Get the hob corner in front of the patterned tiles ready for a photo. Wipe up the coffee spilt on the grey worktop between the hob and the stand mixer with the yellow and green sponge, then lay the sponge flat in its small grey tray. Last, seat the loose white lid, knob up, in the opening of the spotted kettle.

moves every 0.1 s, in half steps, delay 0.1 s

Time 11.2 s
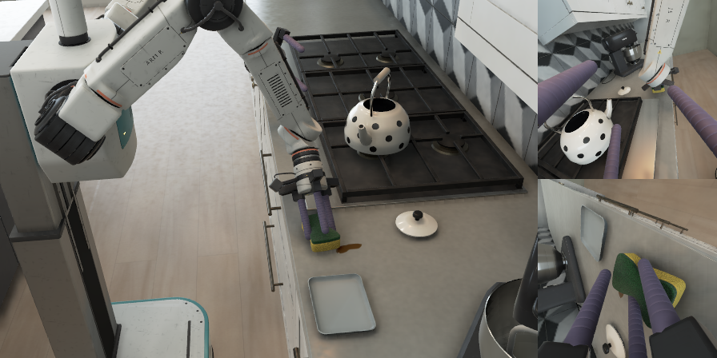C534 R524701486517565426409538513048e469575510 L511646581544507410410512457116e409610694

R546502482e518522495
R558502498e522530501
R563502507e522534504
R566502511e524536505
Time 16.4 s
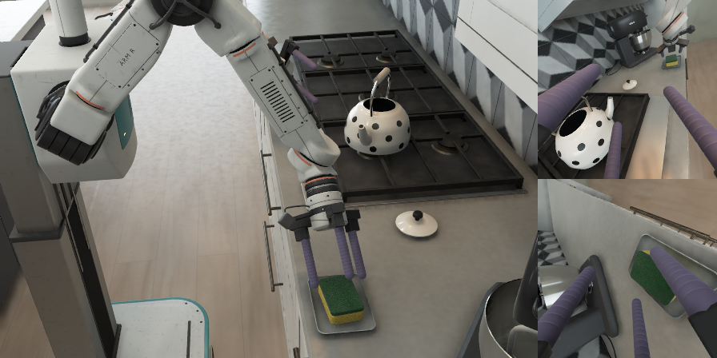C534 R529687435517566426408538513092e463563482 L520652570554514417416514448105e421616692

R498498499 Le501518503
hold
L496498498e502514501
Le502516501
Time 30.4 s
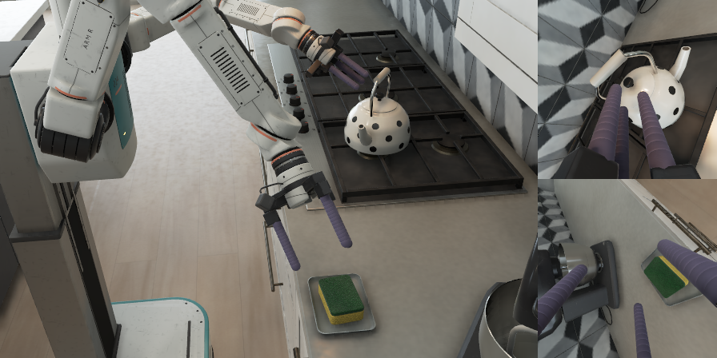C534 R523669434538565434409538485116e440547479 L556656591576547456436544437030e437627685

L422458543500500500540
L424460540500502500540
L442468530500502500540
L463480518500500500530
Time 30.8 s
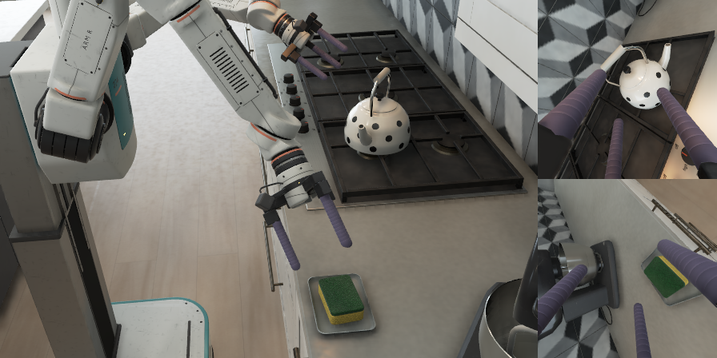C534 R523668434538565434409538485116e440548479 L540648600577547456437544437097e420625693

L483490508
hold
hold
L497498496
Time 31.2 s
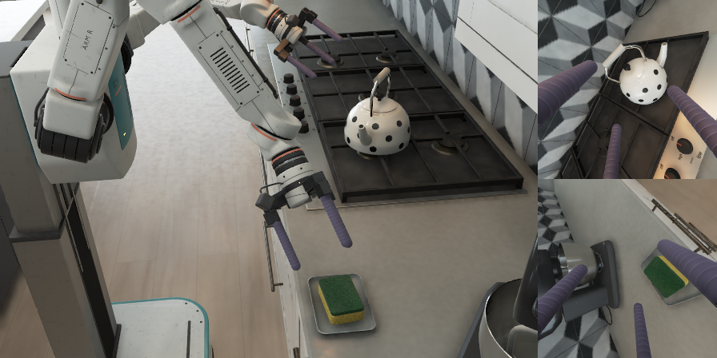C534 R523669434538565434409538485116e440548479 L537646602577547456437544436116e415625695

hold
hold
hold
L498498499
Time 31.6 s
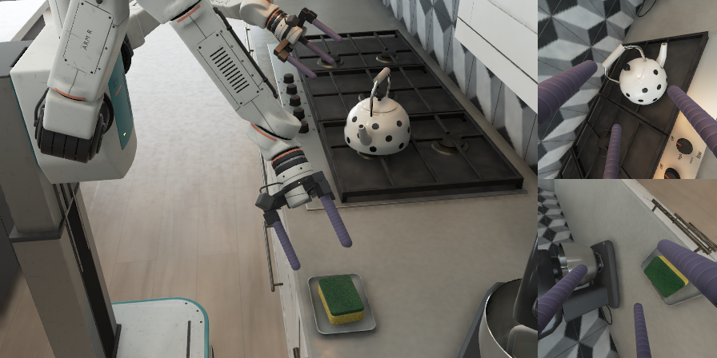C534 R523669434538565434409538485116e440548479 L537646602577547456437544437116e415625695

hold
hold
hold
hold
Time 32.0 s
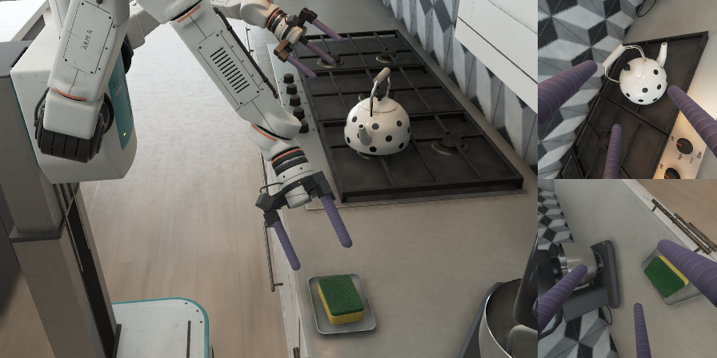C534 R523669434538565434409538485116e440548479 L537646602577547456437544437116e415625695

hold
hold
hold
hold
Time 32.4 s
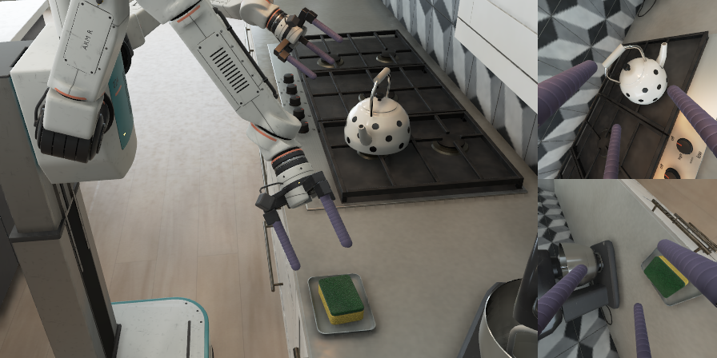C534 R523669434538565434409538485116e440548479 L537646602577547456437544437116e415625695

done
